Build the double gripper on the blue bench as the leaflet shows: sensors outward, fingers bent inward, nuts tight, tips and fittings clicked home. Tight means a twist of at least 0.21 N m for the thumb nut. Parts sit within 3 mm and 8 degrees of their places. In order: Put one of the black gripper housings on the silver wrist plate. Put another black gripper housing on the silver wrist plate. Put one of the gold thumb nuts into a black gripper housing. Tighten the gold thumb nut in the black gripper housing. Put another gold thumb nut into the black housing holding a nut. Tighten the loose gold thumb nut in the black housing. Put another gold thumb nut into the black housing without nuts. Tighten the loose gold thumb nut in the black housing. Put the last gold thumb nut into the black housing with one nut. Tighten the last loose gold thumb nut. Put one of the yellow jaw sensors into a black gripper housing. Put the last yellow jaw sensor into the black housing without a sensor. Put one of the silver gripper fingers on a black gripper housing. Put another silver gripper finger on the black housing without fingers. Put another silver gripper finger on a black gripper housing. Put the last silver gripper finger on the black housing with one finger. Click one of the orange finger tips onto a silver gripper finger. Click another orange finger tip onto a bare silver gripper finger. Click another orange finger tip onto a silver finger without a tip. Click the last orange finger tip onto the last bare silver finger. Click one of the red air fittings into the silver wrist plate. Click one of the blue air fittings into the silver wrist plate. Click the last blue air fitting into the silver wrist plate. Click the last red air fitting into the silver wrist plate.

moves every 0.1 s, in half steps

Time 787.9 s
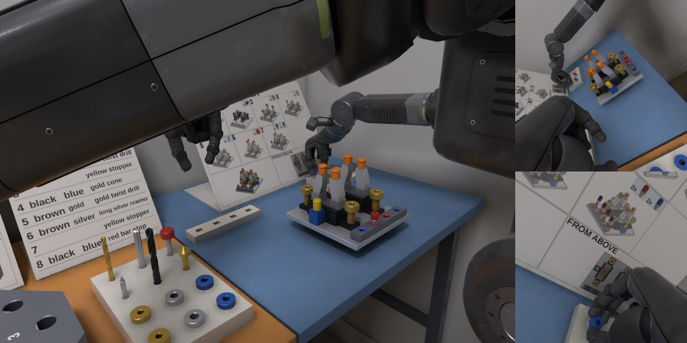C521 R539597500500600500450500587009t515532624i524556625m507556625r490540566l479539560e604536423 L476544381499600500427500432014t515474624i515433626m506457574r490460566l479461559e450514293

Rr500500497l501500497
R502494499i499494498m500493497r500500497l501501497
R502476499r500500497l501500497
R503450497r500500497l500500498
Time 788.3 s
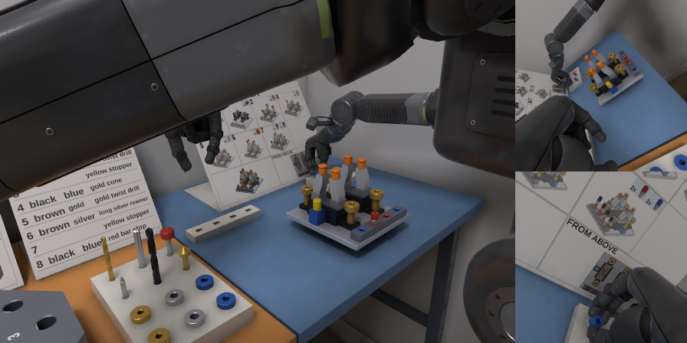C521 R539597500500600500450500587007t515535624i524556625m506556626r490540562l479540556e605536423 L476544381499600500427500432014t515474624i515433626m506457574r490460566l479461559e450514293

R504422486500498500500r500500497l500500498
R506408469500492500500
R507398442500484500500t501513495i498493497m499492496r500501498l500501498
R508396418498478501500t501515495i498492497m499491496
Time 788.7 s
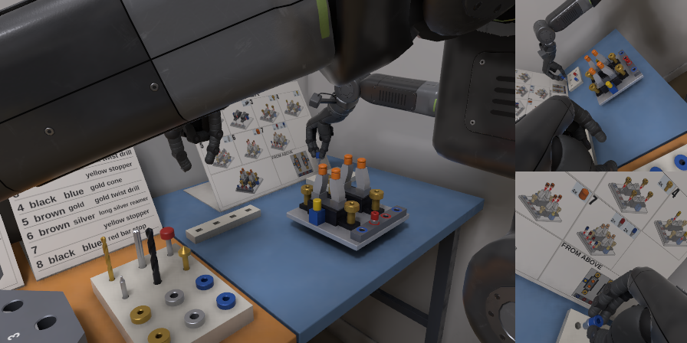C521 R539580495500600501446499584006t515535624i524556625m507556626r491540559l479540553e613538423 L476544381500600500427500432014t515474624i515433626m506457574r490460566l479461559e450514293

R508404397497472500500t501517494i498492497m499490495r499501498
R509412386497470500500t501518494i498491497l500501499
R510424377499466498500r499501499
R512434373497466500500l500501499
